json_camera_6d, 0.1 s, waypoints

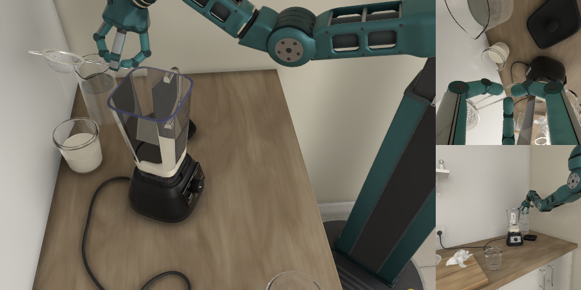R -218 -166 875, -30 84 45, 84 46 -30, 16, tips 0 -19 136, 12 7 135, -14 8 136. Camera 798, 0 -67 -74
{"arm": {"position": [-0.218, -0.166, 0.875], "rotation": [0.458, -0.284, 0.843, 0.836, 0.461, -0.299], "gripper": 0.016, "thumb": [0.000, -0.019, 0.136], "index": [0.012, 0.007, 0.135], "middle": [-0.014, 0.008, 0.136]}}

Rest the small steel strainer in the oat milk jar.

{"arm": {"position": [-0.218, -0.142, 0.902], "rotation": [0.454, -0.286, 0.844, 0.838, 0.460, -0.295], "gripper": 0.001, "thumb": [0.000, -0.015, 0.134], "index": [0.011, 0.009, 0.135], "middle": [-0.010, 0.006, 0.133]}}
